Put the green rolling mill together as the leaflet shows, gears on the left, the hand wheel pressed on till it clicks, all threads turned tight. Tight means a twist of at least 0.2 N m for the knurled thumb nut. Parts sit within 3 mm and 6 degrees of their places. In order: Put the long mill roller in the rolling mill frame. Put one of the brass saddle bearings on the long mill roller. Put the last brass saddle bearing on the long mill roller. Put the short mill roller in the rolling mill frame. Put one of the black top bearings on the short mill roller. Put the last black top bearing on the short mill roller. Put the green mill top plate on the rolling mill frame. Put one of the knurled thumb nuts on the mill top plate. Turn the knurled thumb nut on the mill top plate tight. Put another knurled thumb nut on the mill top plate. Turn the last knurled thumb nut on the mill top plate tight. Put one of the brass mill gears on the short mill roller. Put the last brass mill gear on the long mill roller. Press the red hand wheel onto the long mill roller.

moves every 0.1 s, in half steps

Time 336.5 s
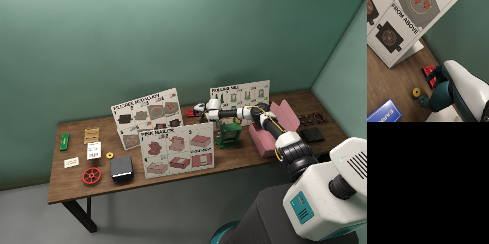C551 R536814513500600500433500574025t515519625i515575625m506543574r490540566l478539560e608729446

hold
hold
R500492490
R502492489
hold
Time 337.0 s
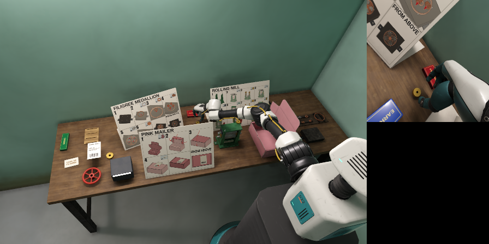C551 R536814512500600500433500574025t515519625i515575625m506543574r490540566l478539560e608729447

hold
hold
R502514496
R503536498501500502500
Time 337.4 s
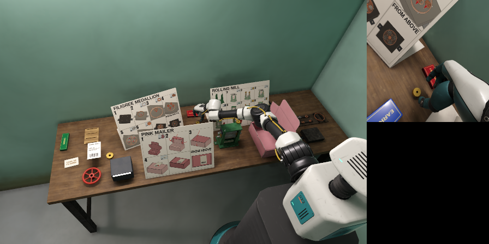C551 R536816513500600500433500574025t515519625i515575625m506543574r490540566l478539560e608730446

R504552495
R502550496
R501540494502500499500
R502532492
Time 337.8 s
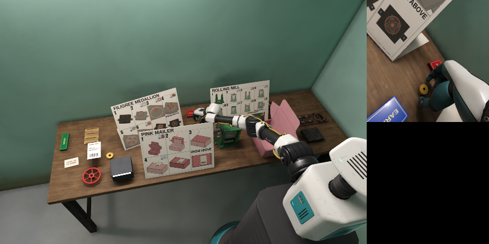C551 R536826513500600500433500574025t515519625i515575625m506543574r490540566l478539560e602743439

R502514492
hold
hold
hold
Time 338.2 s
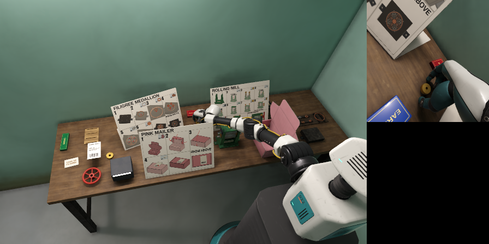C551 R536828513500600500432500574025t515519625i515575625m506543574r490540566l478539560e599745437

R503494493
hold
Rt500506500i499496500
hold
Ri499495500
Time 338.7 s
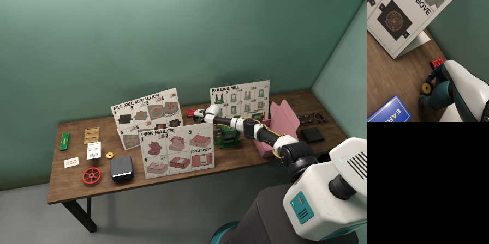C551 R536828513500600500433500574019t515524625i515572625m506543574r490540566l478539560e599745437

Rt500505500i500495500
Rt500505500i500495500
Rt500505500i500494500
Rt500505500i500495500
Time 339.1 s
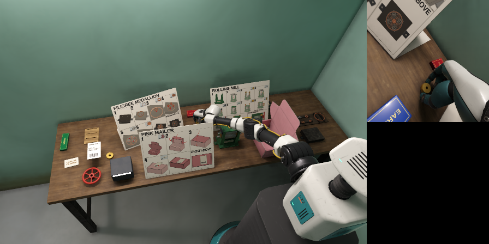C551 R536828513500600500433500574012t515528625i515567626m506543574r490540566l478539560e599745437

Rt500500499i500497500
Rt501504499i501495499r500500499l500500499
Rt501509497i502491497m500500497r500500497l501500497
R502478496
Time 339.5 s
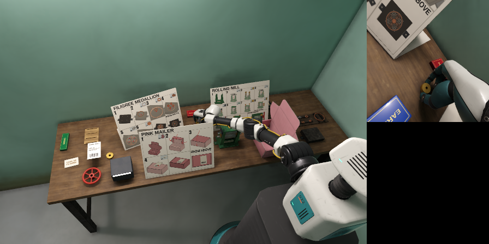C551 R536828513500600500433500574011t515529624i516565625m506543572r490540564l479539558e599745437

R502450496t501510498m500500497r500500497l501501497
R498424494m500500497r500500497l501501497
R483410482499494498500i500492498m500500497
R461406471498488497500m500500497r500500497l500500498
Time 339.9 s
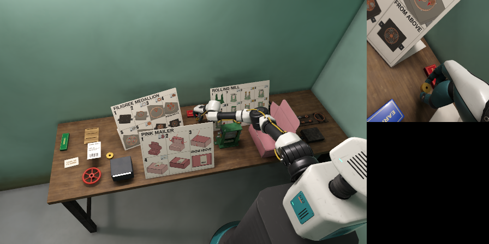C551 R534815512500600500431500572010t515530624i515566625m506544569r490540561l479540555e607734444

R435414454498480494500m500500497r500500497l500500498
R420428443498476494500
R415436435500472493500m500500497r500501497l500501498
R416438429501472494500
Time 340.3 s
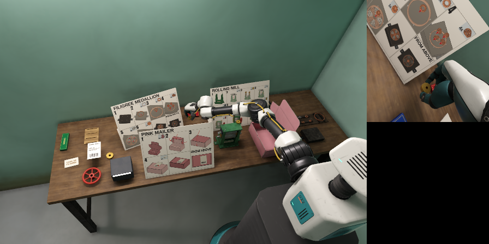C551 R519802502505600500420504560010t515530624i515566625m506544565r490541558l479540553e603723448

R421436426501472494500
R426434422502472496500m500501498r500501499l500501499
R432434421503470498500
R435434418504470499500
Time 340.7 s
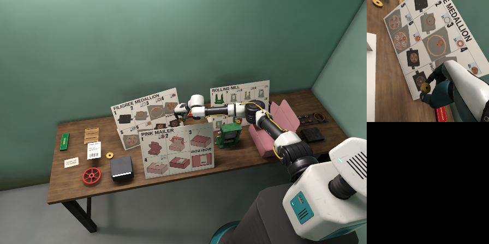C551 R504790487507600503410505544011t515530624i515566625m506545563r490542557l478541551e598724446

R439434421503472501500t500509498m500501499r499501499
R443436423503472501500
R451442432501476502500
R462452444501480502500
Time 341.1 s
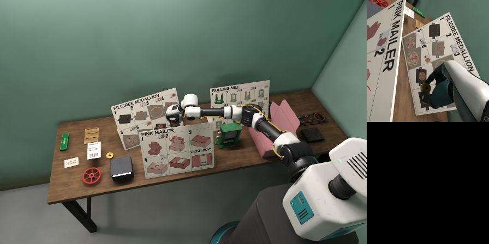C551 R493779474505600506404504528011t515530625i515566625m506545562r490542556l478541551e593727444

R479470466501488502500
hold
hold
hold
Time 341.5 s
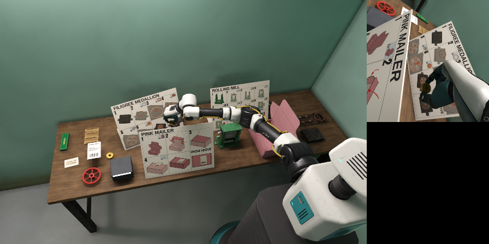C551 R491777471505600507403503524011t515530625i515566625m506545562r490542556l478541551e592729443

hold
hold
R503498501
hold
hold
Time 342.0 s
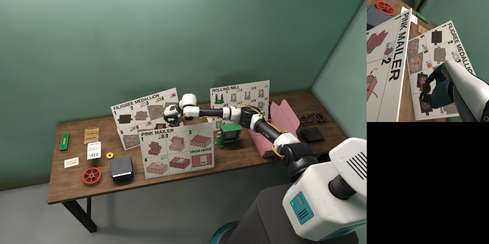C551 R491777472505600507403503524011t515530625i515566625m506545562r490542556l478541551e591729443

hold
B499500500
B493502495
B482506488
B468511479
